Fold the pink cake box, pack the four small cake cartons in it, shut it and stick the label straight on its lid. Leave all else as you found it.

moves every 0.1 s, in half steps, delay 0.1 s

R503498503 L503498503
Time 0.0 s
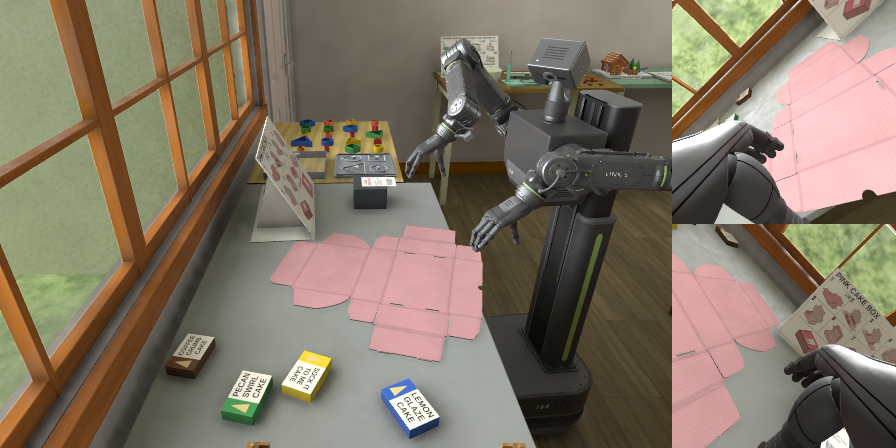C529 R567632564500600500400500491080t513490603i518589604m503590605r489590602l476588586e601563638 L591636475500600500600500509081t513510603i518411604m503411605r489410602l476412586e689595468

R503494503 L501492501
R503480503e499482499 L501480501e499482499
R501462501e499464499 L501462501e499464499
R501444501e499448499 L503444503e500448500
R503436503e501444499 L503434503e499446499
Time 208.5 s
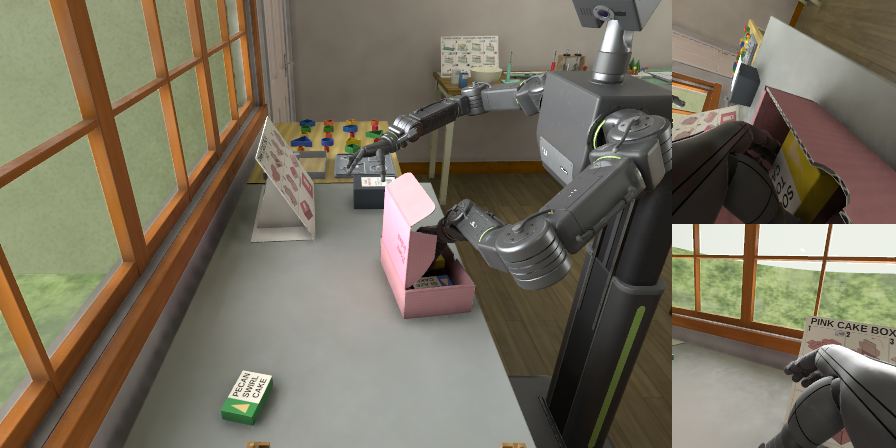C529 R523628556478574436405469496080t513490603i517589604m503589605r489591603l476588586e616593626 L557665504457590495515501401071t511505604i517421605m503421605r488427601l476425592e583604412

Lr503488499l500496498
Lm501501500r503492499
Lr501501500
Lr499506501
Lr499507501
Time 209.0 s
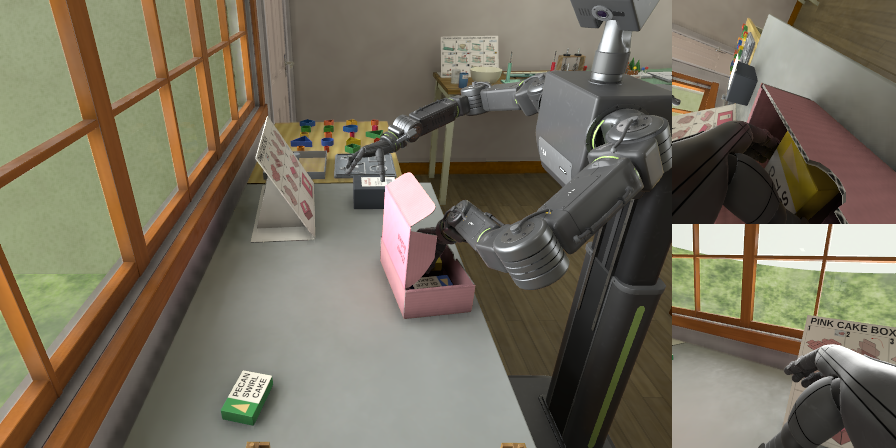C529 R522628556478574436405469496080t513490603i517589604m503589605r489590603l476588586e616593626 L557666504458591494515500401073t513504604i518418605m504418605r491411601l477420590e583604412

hold
L501492499
L501458499
L501418499
L506388497497502500500l500497499
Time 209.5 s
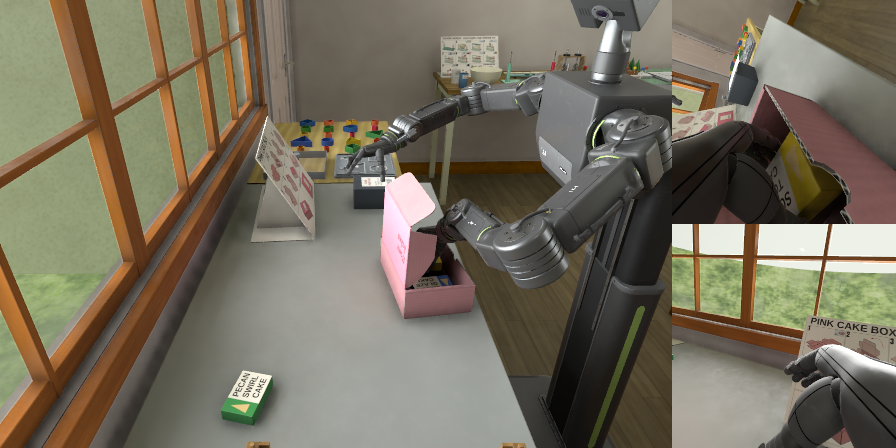C529 R522628556478574436405469496080t513490603i517589604m503589605r489591603l476588586e616593626 L557664504458591494515500401073t513503604i518418605m504418605r490417602l477420590e583603412

L513374493494506500500
L526362487490512498500e481400485
L538352479484518498500e485382484
L541344473484516498500e495376477
Re496500498 L536342469e509382475
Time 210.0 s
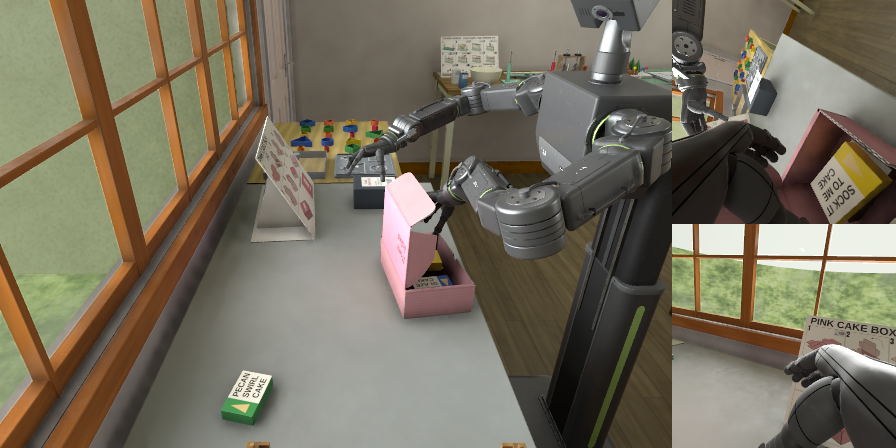C529 R522628556478574436405469496080t513490603i517589604m503589605r489591603l476588586e616593626 L560637502458590492509495401073t513503604i518418605m504418605r490417602l477417589e579585408

L525340465497496500500e524394467
L508346459504484502500e537410460
L478368444507472504500
L446400425505464509500
L415450407498460513500
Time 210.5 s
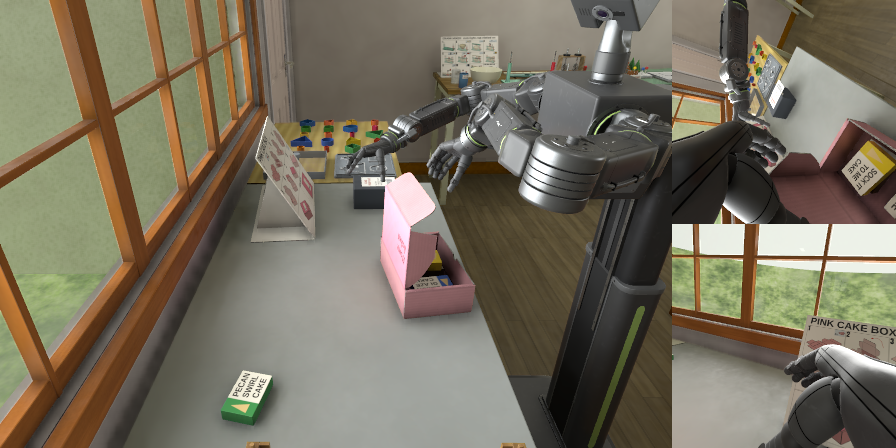C529 R523628556478574436405469496080t513490603i517589604m503589605r489591603l476588586e616592626 L563605494458590488513493401073t513503604i518418605m504418605r490417602l477417589e584564401

L396492397492460515500
L386520396488460517500
L382528394487460518500
L382532394485460519500e513518488
L383534393487460518500
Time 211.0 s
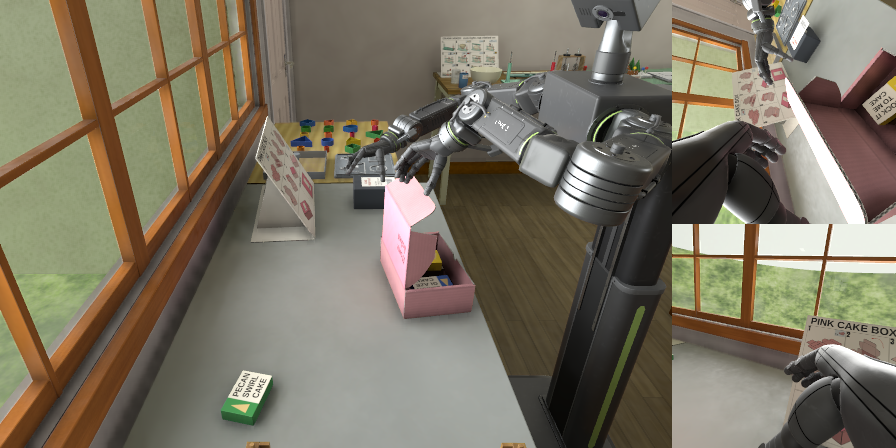C529 R522628556478574436405469496080t513490603i517589604m503589605r489591603l476588586e616592626 L542601473454585472541493409073t513503604i518418605m504418605r490417602l477417589e593565393

L395552396488462517500
L410576401493468512500
L439608414498478507500
L464632427504486502500
L486650439509492497500e519556488
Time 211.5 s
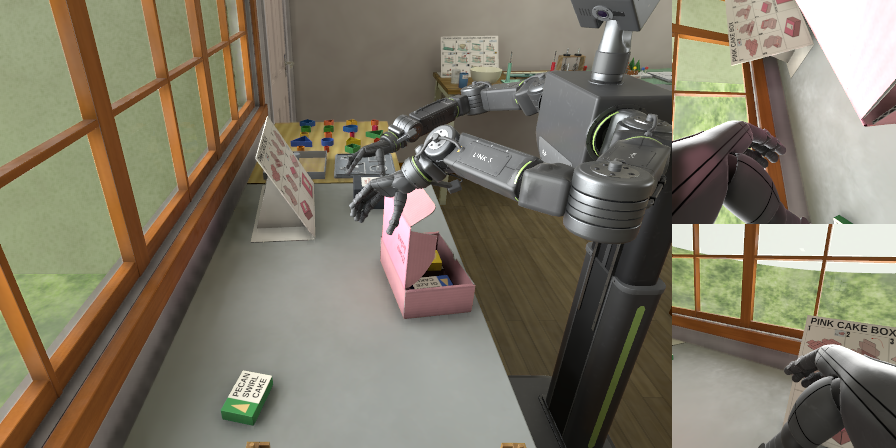C529 R522628556478574436405469496080t513490603i517589604m503589605r489591603l476588586e616592626 L520613451456578455564492424073t513503604i518418605m504418605r490417602l477417589e595572390

L495656442510496496500e519554491
L499658443510498493500e513552496
L500648448509498495500e508550500
L503606465507498496500
L503554483
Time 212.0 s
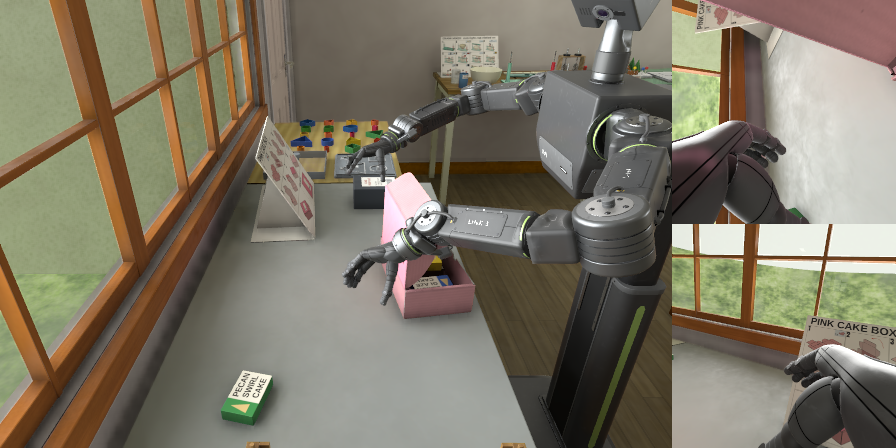C529 R522628556478574436405469496080t513490603i517589604m503589605r489590603l476588586e616592626 L517646438461582459567495426073t513503604i518418605m504418605r490417602l477417589e599583388

L504516496
hold
hold
hold
hold
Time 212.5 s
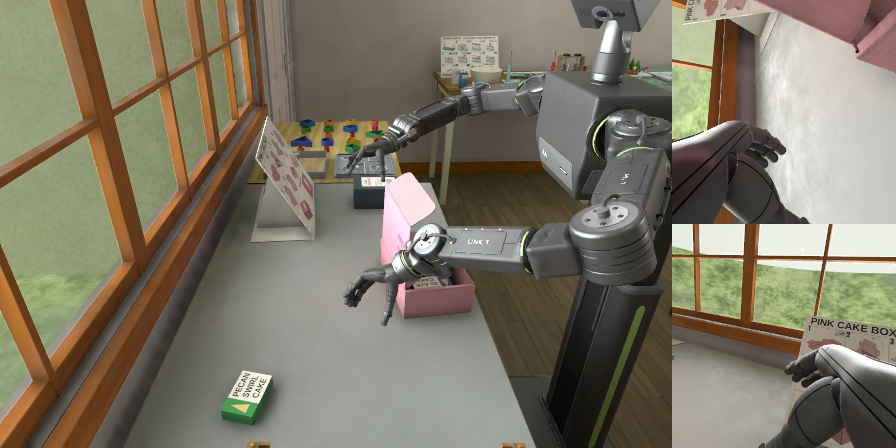C529 R522628556478574436405469496080t513490603i517589604m503589605r489591603l476588586e616593626 L518653436462583460567496426073t513503604i518418605m504418605r490417602l477417589e599585388

B503503500
B512511501
B524522502
B533531503
B536534503
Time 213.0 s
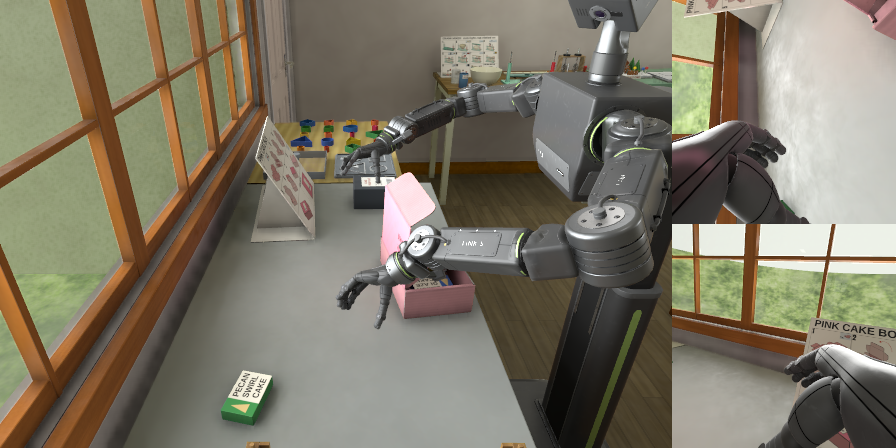C529 R517627551478574436405468496080t513490603i517589604m503589605r489591603l476588586e610593622 L512652431462583460568496427073t513503604i518418605m504418605r490417602l477417589e595585384

B533530503
B523521502
B510510501
hold
hold
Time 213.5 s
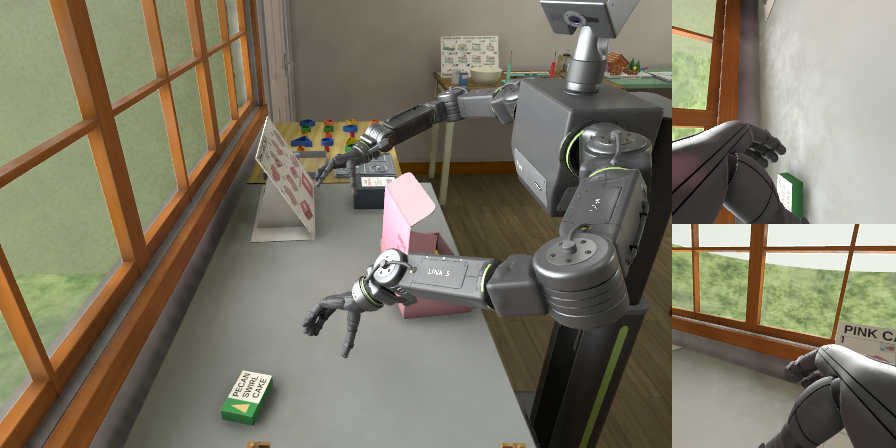C529 R502628536479574436405469495080t513490603i517589604m503589605r489591603l476588586e596592609 L498653416463584460568496427073t513503604i518418605m504418605r490417602l477417589e582585370

hold
hold
hold
hold
hold
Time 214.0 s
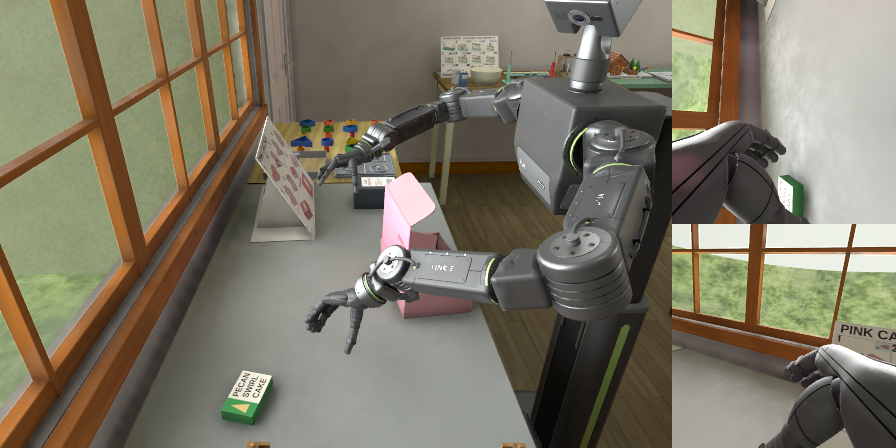C529 R502628537479574436405469495080t513490603i517589604m503589605r489590603l476588586e595593609 L499653417463584460568495427073t513503604i518418605m504418605r490417602l477417589e582585371

hold
hold
hold
hold
hold
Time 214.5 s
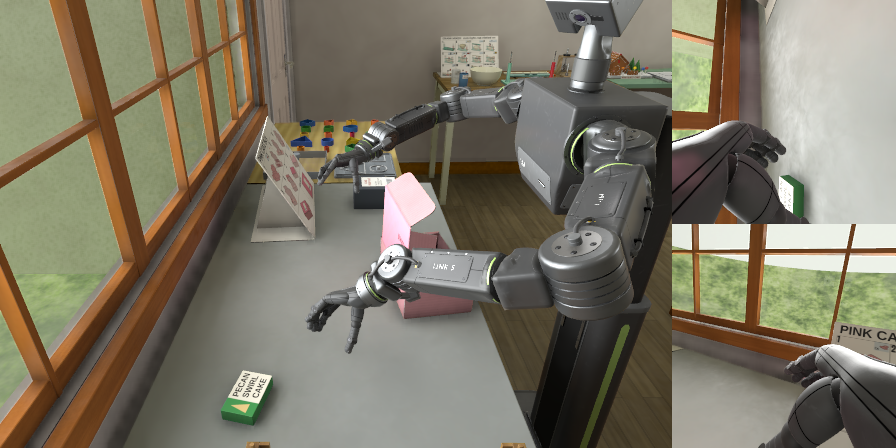C529 R503628538479574436405469495080t513490603i517589604m503589605r489591603l476588586e596593609 L499653417462583460568496427073t513503604i518418605m504418605r490417602l477417589e582585371

L465502486497484503500t500504500i500498501m499496500r500496500l500497498
L429506471493468507500t500507499i500494500m499492500r500493500l500495497
L398512461493456510500i500494499
L390514458491454511500m500496500r500496500
L388512457491452511500
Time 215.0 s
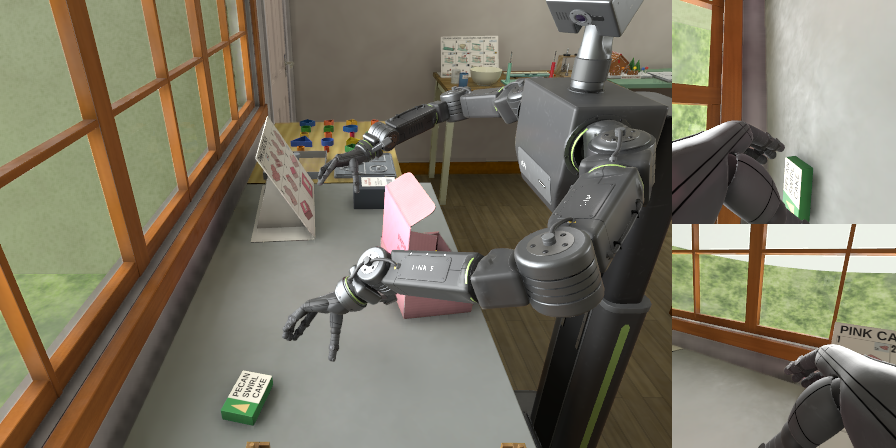C529 R503628538479574436405469495080t513490603i517589604m503589605r489591603l476588586e596593609 L487654412468581451580496441081t513510603i518412605m503411605r490411602l477415588e576588376

L390510455491452511500e422526592
L390510455490452512500
L395508458490456512500
L427506472491468508500
hold
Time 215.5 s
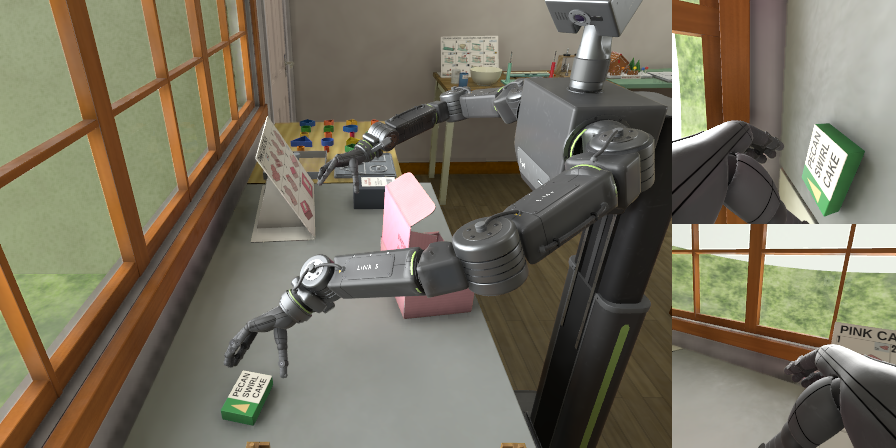C529 R503628538479574436405469495080t513490603i517589604m503589605r489590603l476588586e596593609 L464657402482575437596499472081t513510603i518411604m503410605r490410602l477415587e560594395

L492498494
hold
hold
L496526498t500494502i500503501m500503500r500503500l500502501
L492552500t500494501i500505501m500505500r500505500
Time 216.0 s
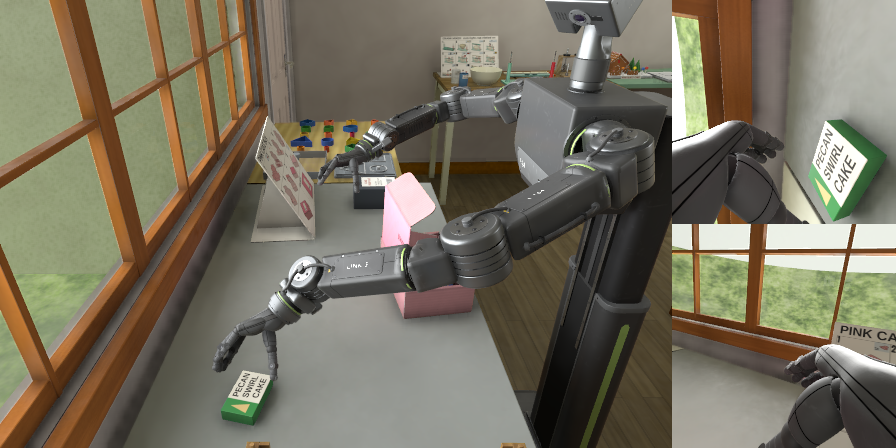C529 R503628538479574436405469495080t513490603i517589604m503589605r489591603l476588586e596592609 L461657401484574435597500476081t513510603i518411604m503411605r490410602l477414587e557596402

L492562500
L497554500i500504500m500504500r500504500l499500500
L501546499t500496501i500502501m500501500
L504542499t500499500i500501500m500502500
L504528499
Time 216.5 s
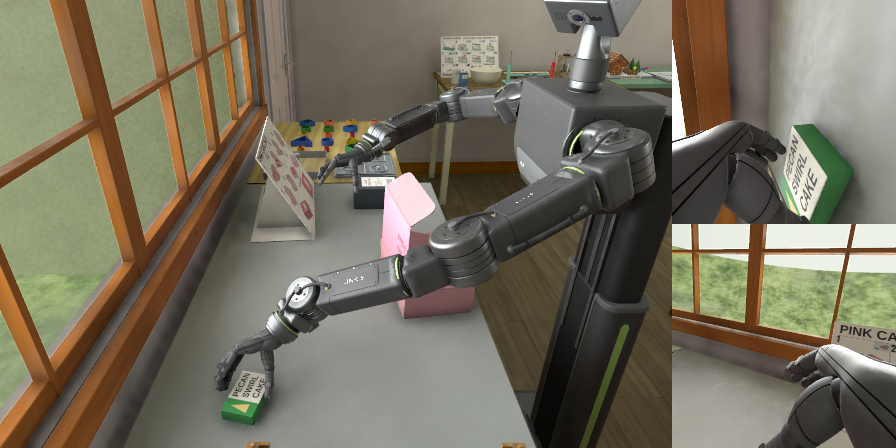C529 R503628538479574436405469495080t513490603i517589604m503589605r489591603l476588586e596592609 L459669401484574435597500476074t513503605i518417606m503416605r490416602l477419589e556603412

Lt500502500
hold
L504498502
hold
hold
hold
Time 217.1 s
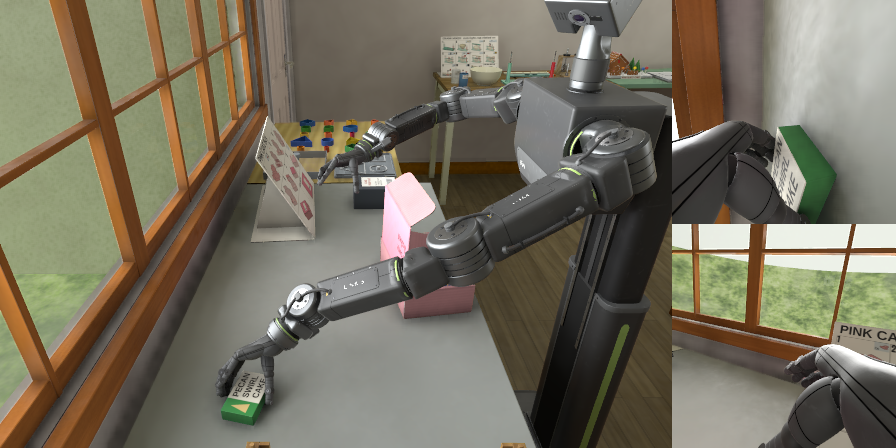C529 R503628538479574436405469495080t513490603i517589604m503589605r489591603l476588586e596592609 L459672401484574435597500476075t513504605i518417605m503417605r490416602l477418589e555605416

L506496500
hold
L507494499
hold
hold
hold
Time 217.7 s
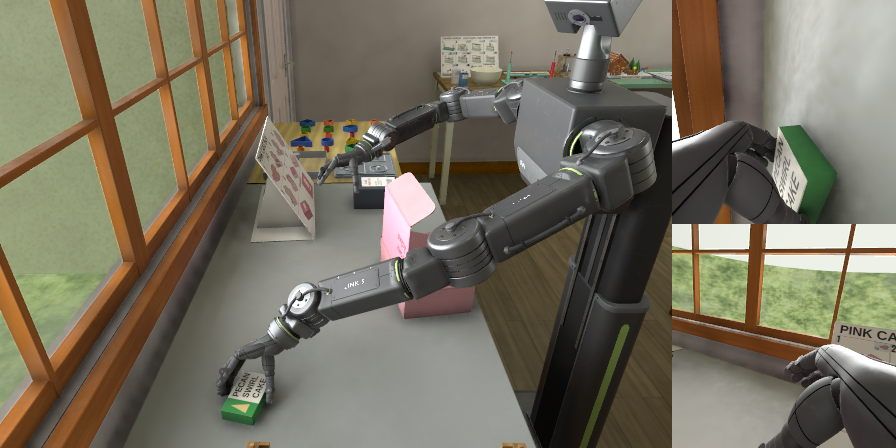C529 R503628538479574436405469495080t513490603i517589604m503589605r489590603l476588586e596592609 L459672401484574435597500476075t513504605i518417605m503417605r490416602l477418589e556605415

Lt500499500i500502500m500502500r500501500l500502501
Lt500496500i500505500m500505500r500504500l500505502
Li500505500
Li500505500m500505500r500504500l500504501
Lt500497500i500505500m500505500r500504500l500505501
Lt500497500i500505500m500505500r500504500l500507501
Lt500497500i500505500m500505500r500504500l500507500
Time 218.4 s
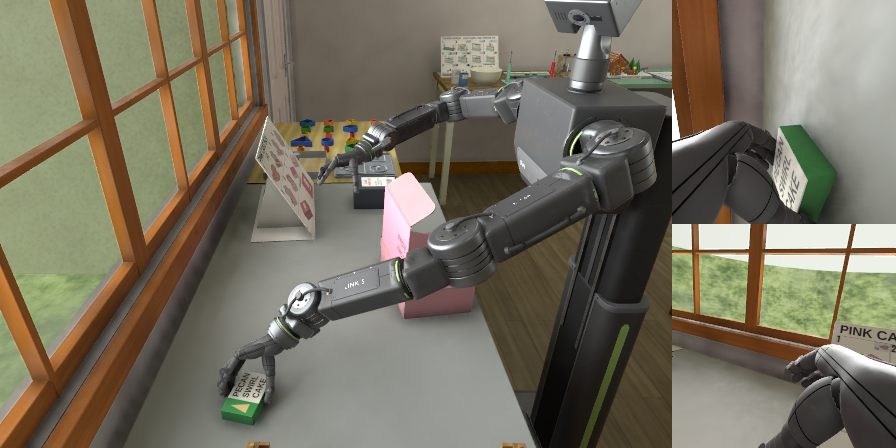C529 R503628538479574436405469495080t513490603i517589604m503589605r489591603l476588586e596592609 L460672401484574435597500476063t513500605i518425605m503424605r490422602l477425591e556605414

Lt500497500i500505500m500505500r500504500l500505500
Lt500502500i500499500m500502500r500504500l500505500
Lt500496500i500502500r500507500l500499500
Lt500489500i500504500
Lt500484500i500507500m500502499
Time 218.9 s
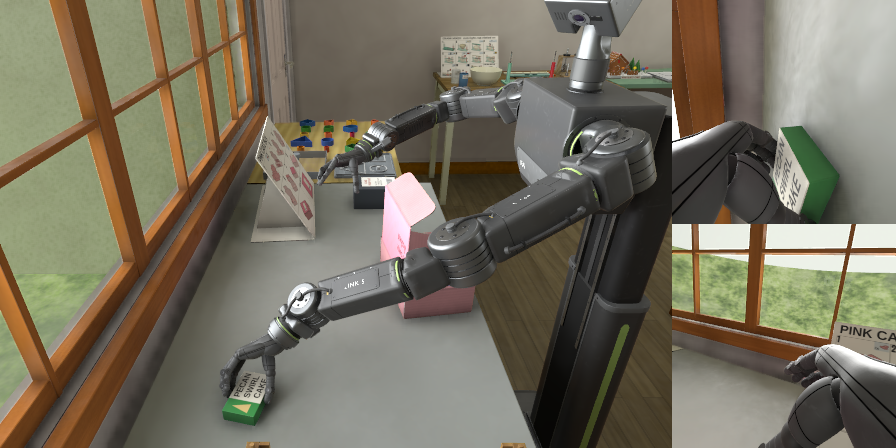C529 R503628538479574436405469495080t513490603i517589604m503589605r489591603l476588586e596592609 L460672401484574435597500476060t513500605i518427605m503428606r490428602l477433592e556605414

Lt500487500i500507500m500503499
Lt500487500i500509500m500506499r500502500l500501500
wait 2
L506480500
L506460500
L506432500501502501500
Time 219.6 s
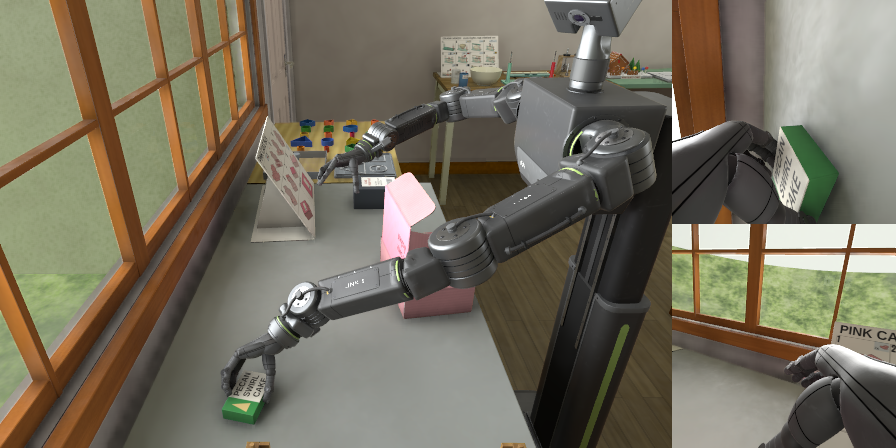C529 R503628538479574436405469495080t513490603i517589604m503589605r489591603l476588586e596592609 L460671401484574435597500476056t513497605i518428605m503428605r490433602l477432592e556604414

L511416498501508501500e507446428
L528410498500524500500
L548418499500540500500
L562432499501554499500
L569442498501560499500
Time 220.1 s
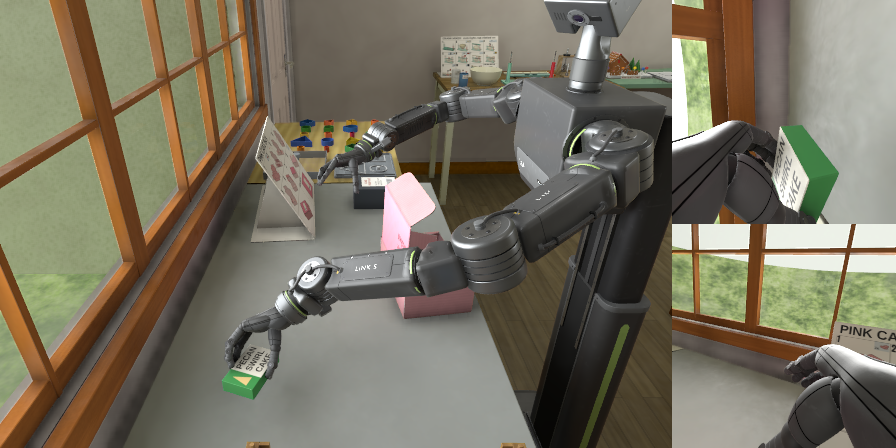C529 R503628538479574436405469495080t513490603i517589604m503589605r489591603l476588586e596593609 L464654401474574438592500461056t513497605i518428606m503428605r490433602l477432592e560593395

L571448500501562499500
L571448500500562500500
L568450499500564500500
L564452498501560499500
L545466499501542499500
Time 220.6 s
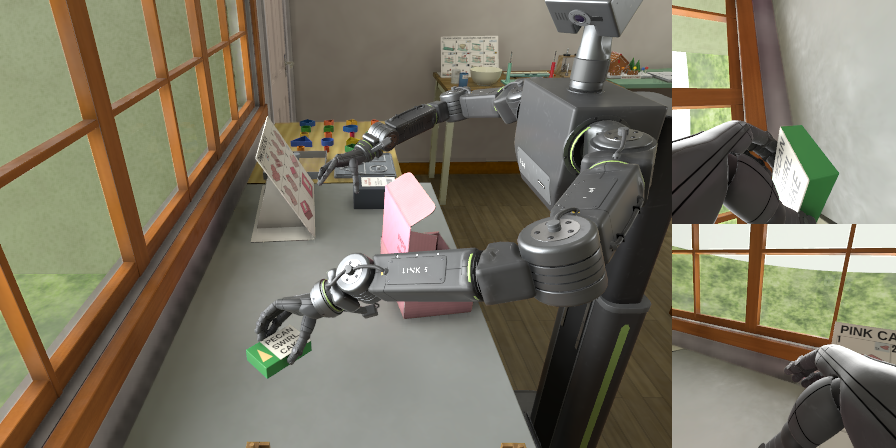C529 R503628538479574436405469495080t513490603i517589604m503589605r489591603l476588586e596593609 L478643402449574456565500424056t513497605i518428606m503428605r490434602l477432592e576583375

L524480499
hold
hold
hold
hold
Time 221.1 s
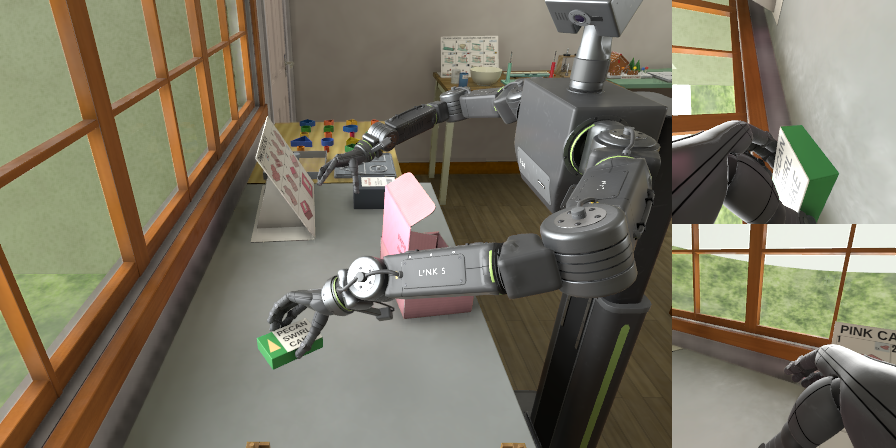C529 R503628538479574436405469495080t513490603i517589604m503589605r489591603l476588586e596593609 L481640402444574464554500416056t513497605i518428606m503428605r490434602l477432592e581577370

hold
B498498501
L503498500 B494492506
B487483512
B481473519
B474465524
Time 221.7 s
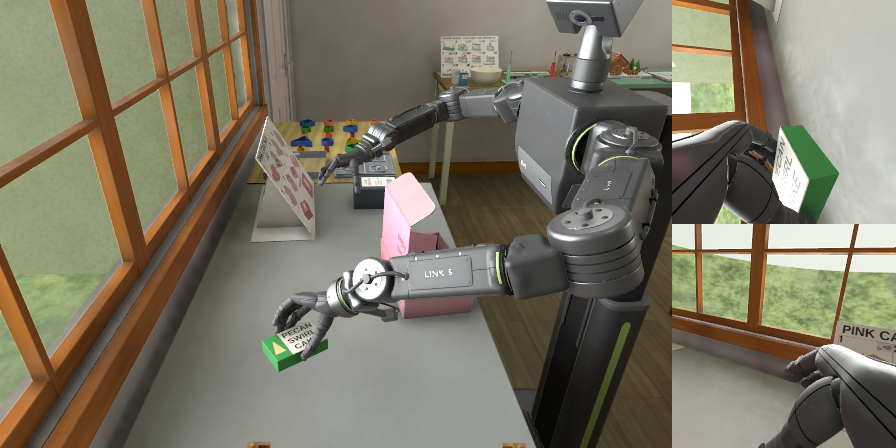C529 R504628537480574436405469493080t513490603i517589604m503589605r489590603l476588586e596592611 L485640401445575463556500417056t513497605i518428606m503428605r490434602l477432592e585577373

B469458529
B466452533
B464448536
B461446538
B460445538
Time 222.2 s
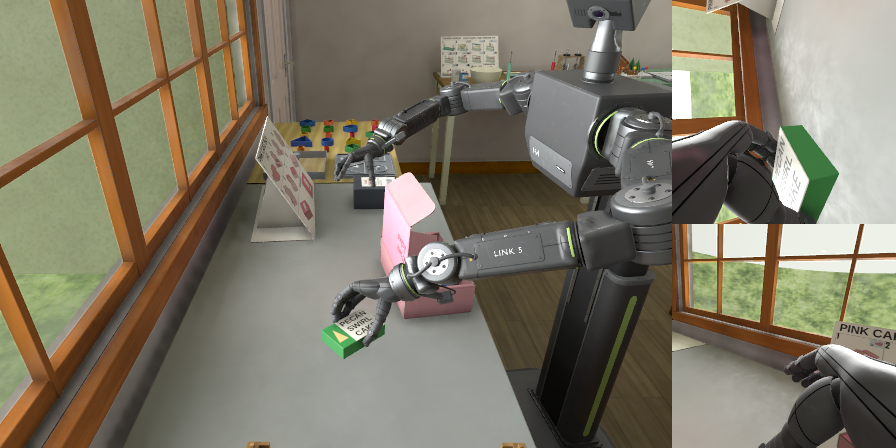C529 R516627546487574434406469483080t513490603i517589604m503589605r489590603l476588586e599592629 L512639408449574457564500424056t513497605i518428606m503428605r490434602l477432592e614577390

B461445538
B464448536
B466452533
B470458529
L500502497 B475465525
